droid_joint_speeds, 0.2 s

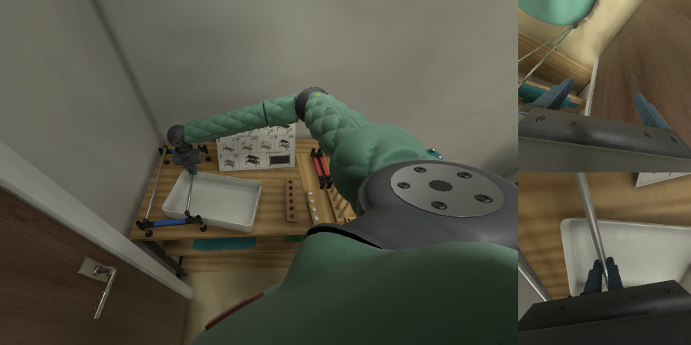R joints 68 40 -91 94 73 -76 -92, 773 -178 943, -2 1 -100, -53 -85 0, 11. L joints -57 34 -15 122 -18 -34 38, 155 299 697, 49 -6 -87, 21 98 5, 110. Torso joints 898. Base. Head -38 50. Camera 118 -47 1653, 50 -40 -77, -62 -79 0

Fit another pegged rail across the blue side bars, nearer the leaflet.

[-0.02, -0.01, 0.00, -0.02, -0.02, 0.02, -0.01, 1.00, 0.00, 0.00, 0.00, 0.00, 0.00, 0.00, 0.00, 0.00, 0.000, 0.000, 0.000, 0.00, 0.00, 0.00]
